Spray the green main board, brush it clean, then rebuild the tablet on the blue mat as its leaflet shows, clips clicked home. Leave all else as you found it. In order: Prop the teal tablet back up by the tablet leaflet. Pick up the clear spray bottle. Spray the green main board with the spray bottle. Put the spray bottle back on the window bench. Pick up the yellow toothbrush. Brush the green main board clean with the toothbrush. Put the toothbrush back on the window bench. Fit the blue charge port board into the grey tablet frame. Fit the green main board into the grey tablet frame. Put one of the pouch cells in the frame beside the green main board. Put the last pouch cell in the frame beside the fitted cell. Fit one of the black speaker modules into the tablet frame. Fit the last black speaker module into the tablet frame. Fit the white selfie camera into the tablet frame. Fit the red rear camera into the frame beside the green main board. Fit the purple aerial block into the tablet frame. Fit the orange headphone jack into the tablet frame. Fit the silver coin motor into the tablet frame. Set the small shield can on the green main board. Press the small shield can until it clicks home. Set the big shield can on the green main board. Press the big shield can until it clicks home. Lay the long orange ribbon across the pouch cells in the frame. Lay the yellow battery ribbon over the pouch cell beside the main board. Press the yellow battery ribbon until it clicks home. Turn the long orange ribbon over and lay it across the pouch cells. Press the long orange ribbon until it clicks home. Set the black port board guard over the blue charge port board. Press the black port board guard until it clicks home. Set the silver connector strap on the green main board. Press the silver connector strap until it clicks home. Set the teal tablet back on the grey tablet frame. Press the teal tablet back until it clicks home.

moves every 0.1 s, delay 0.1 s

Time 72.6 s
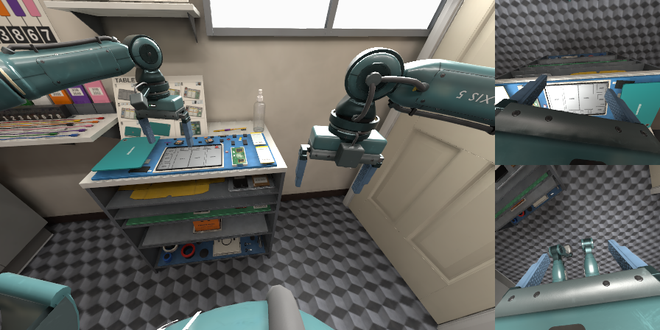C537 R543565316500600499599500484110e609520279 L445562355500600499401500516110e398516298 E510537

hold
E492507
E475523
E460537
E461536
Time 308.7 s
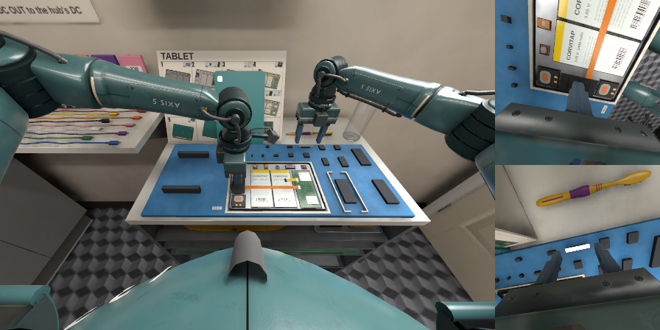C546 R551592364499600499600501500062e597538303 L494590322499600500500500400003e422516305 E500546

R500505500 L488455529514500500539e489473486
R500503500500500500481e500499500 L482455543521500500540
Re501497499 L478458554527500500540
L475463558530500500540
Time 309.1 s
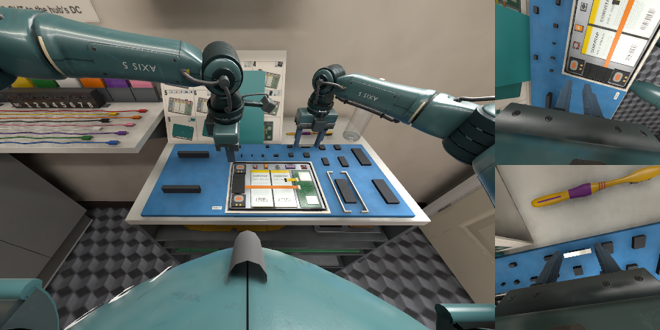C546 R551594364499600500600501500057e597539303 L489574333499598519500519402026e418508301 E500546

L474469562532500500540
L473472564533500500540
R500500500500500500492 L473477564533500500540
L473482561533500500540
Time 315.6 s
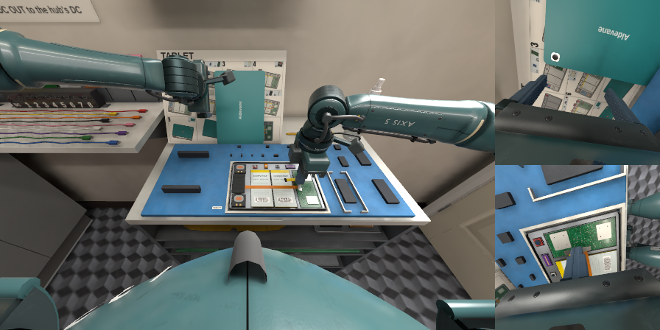C546 R536592322500600500500500400000e607536296 L469556380500550586500586450110e406511296 E500546

R500508500
R500512500
R500512500
hold
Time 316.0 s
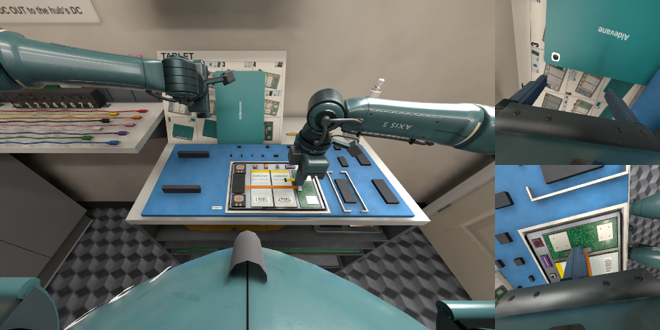C545 R536593322500600500500500400000e607536296 L469556380500550587500587450110e406511296 E500546

hold
R500501500
R499489501500500500518
R497474509505499500500e497484501
R494463519511499500540
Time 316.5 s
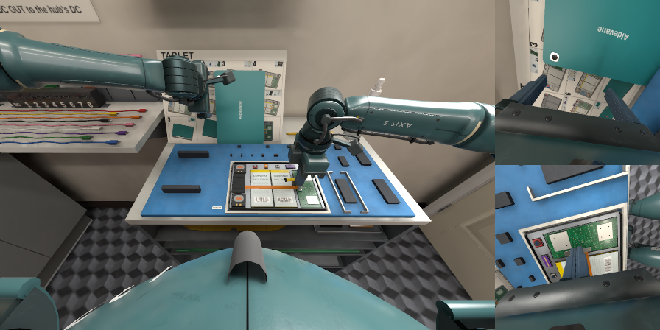C546 R536590323500600501500501400008e607533296 L469556380500550586500586450110e406511296 E500546

R488461539522500500540
R483464555531500500540
R479469565537500500540
R478474568539500500540
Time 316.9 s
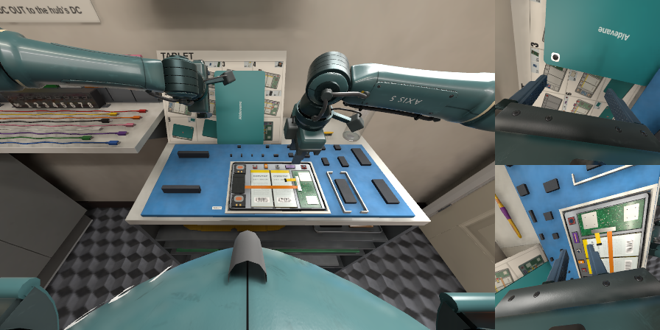C546 R531576337500596529501529404040e603528298 L469556380500550586500586450110e406511296 E500546

R478481568540500500540e481499512
R478487564539499500540
R483497548530499500540
R489505531520500500534
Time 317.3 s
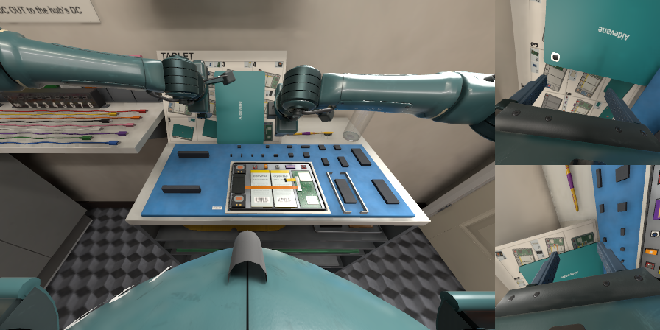C546 R522568366500566576501576434076e595527303 L469557380499550586500586450110e406511296 E500546

R495506514510500500500
R499503504
hold
hold
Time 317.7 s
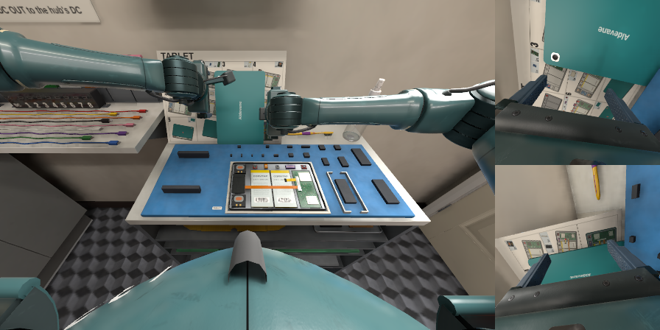C546 R519569374500551586501586449110e591531305 L469557380500550586500586450110e406511296 E500546

hold
R500500500
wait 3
R499504507501499500500 L498505506
R499508513 L497510513500499500500
R499512517 L498513518
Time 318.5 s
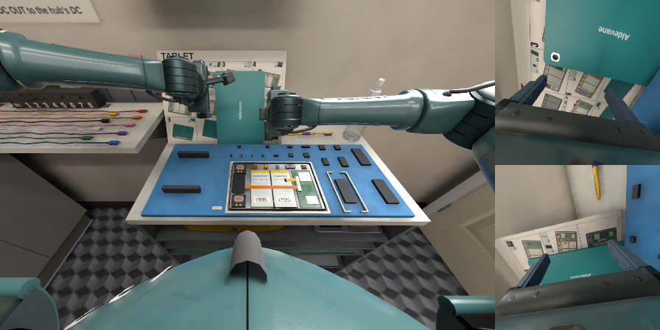C546 R519570375500550587501587450110e591532306 L469557381500550587500587450110e406511297 E500546

R499511518 L500511518
R499509515 L501508515
R499505510 L502506510
R497503506 L503503505
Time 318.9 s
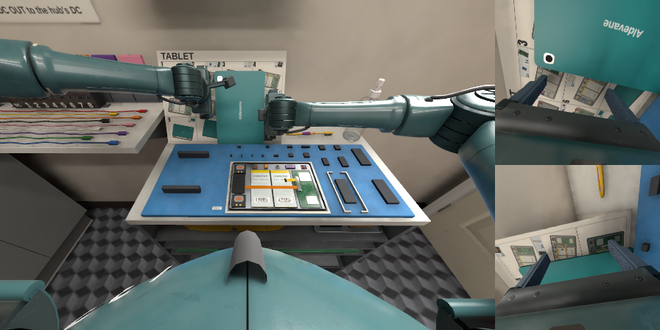C546 R519574382500550587501587450110e589535307 L469562388499550586500586450110e409515300 E500546

R495502503 L504501502
R494501501 L506500501
R494500500 L507500500
R496500500 L504500500
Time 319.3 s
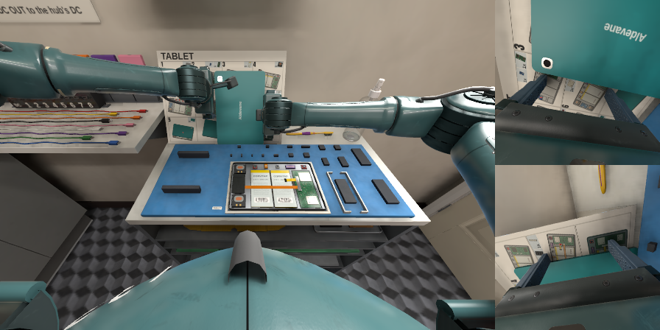C546 R517575383500550587501587450110e587535308 L470563390499550586500586450110e411516301 E500546

R496500499 L504500500
hold
hold
R496493498 L504493499
R496485496499499500500 L504484498500502499500
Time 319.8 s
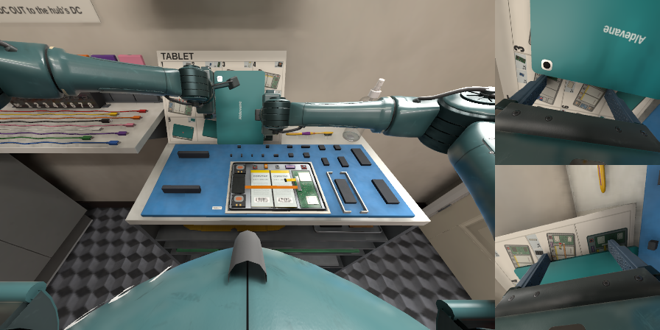C546 R517575384501550587500587450110e586536308 L471563390498550586500586450110e412516301 E500546

R496480486500502502500 L507476492500505501500e496485492
R497482474500506504500 L510474486500509503500e496481490
R498489462499511508500e498493500 L516476482499515507500e495482489
R497497455498516512500 L522480482498519511500
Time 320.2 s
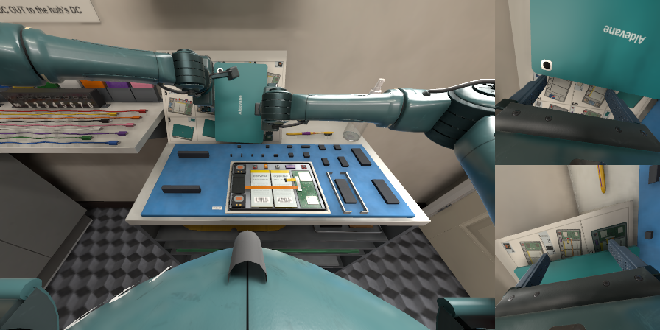C546 R517569378504550586495586450110e587533307 L472555387501550586494586450110e410510298 E500546

R496503454498519514500 L526486484497522513500
R495506456497519514500e483502506 L528492485496523513500
R494508457495519514500e482491505 L530497485495523512500
R493508459494519513500e480487505 L531500484494522512500
